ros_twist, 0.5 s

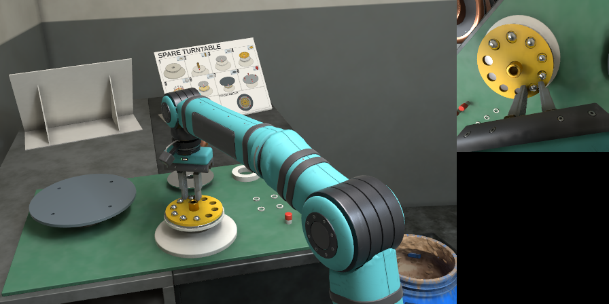R 773 119 93, 0 0 -100, 60 80 0, 24. Camera -316 416 701, 86 -31 -41, -37 -93 -5

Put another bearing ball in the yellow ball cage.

twist: {linear: {x: -0.002, y: -0.025, z: 0.036}, angular: {x: 0.00, y: -0.02, z: 0.04}}
gripper: {position: 0.024}
